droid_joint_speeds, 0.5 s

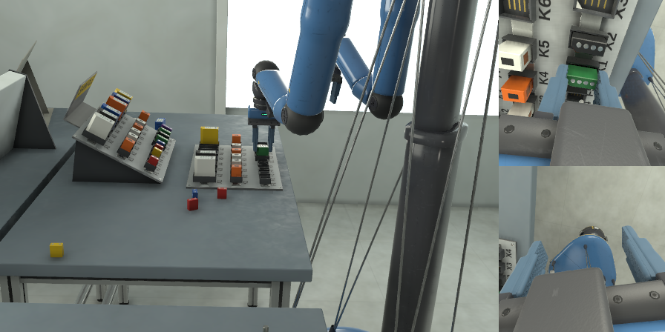R joints 31 -5 130 0 -113 4, 364 -384 143, 17 -10 -98, -57 -82 -2, 94. L joints -43 13 91 0 -104 -14, 400 -82 47, 0 0 -100, -84 -55 0, 35. Torso joints 766. Base. Camera -440 1363 588, 49 -80 -34, -85 -53 4

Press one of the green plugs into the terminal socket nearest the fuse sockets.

[0.00, 0.01, -0.01, 0.00, 0.00, 0.00, 0.00, 0.00, 0.00, -0.11, 0.00, 0.10, 0.00, 1.00, -0.001, 0.000, 0.000, 0.000]
